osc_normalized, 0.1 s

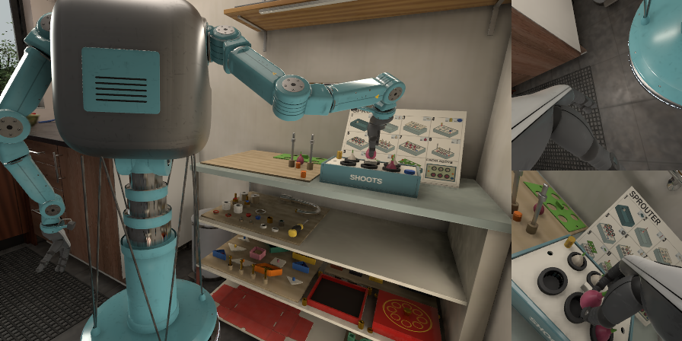R 2 -730 879, 0 0 -100, 89 -46 0, 15, tips 15 26 125, 15 68 126, 6 44 66. L 28 340 444, -54 17 -83, -84 -1 54, 96, tips 15 12 123, 21 -106 124, 4 -106 125. Base. Camera -840 -263 1007, 97 -10 -23, -9 -100 4

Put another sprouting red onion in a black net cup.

[0.001, 0.003, -0.010, 0.000, 0.000, 0.000, 1.00, 0.000, 0.000, 0.000, 0.000, 0.000, 0.000, 0.000, 0.000, 0.000, 0.000, 0.000, 0.000, 0.000, 0.000, 0.000, -1.00, 0.000, 0.000, 0.000, 0.000, 0.000, 0.000, 0.000, 0.000, 0.000, 0.000, 0.000, 0.000]
